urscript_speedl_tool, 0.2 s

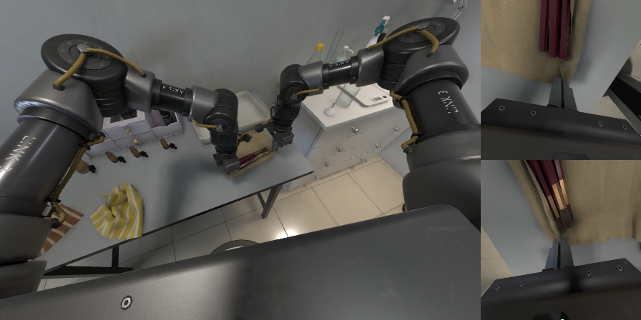R 148 535 432, 0 100 0, -42 0 91, 2. L -44 534 317, 0 100 0, 41 0 -91, 2. Base. Head -11 55. Camera 562, 0 82 57, 100 0 0

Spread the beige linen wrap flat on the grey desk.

speedl(in_tool([-0.004, -0.019, -0.034, 0.00, 0.00, 0.00]), a=5) # right
rq_move(253) # right
speedl(in_tool([-0.002, 0.015, -0.033, 0.00, 0.00, 0.00]), a=5) # left
rq_move(255) # left
set_base([0.000, 0.000, 0.00])
set_head([0.00, 0.00])
